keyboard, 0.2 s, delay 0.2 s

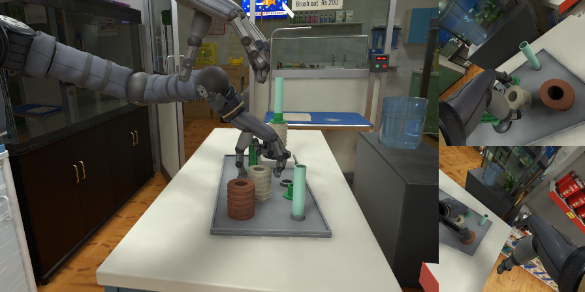R 4 34 508, 0 100 0, 100 0 -9, 96, tips 15 -12 123, 21 106 124, 4 106 125, -13 107 122, -28 104 102. L 86 261 687, 0 100 0, -100 0 9, 63, tips 15 -8 124, 24 -87 126, 6 -86 125, -10 -40 66, -22 -39 59. Camera 337, -1 28 96, 100 2 0

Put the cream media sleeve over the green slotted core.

L> f1 x10 thumb -1 2 0 index 0 3 0 middle 0 3 0
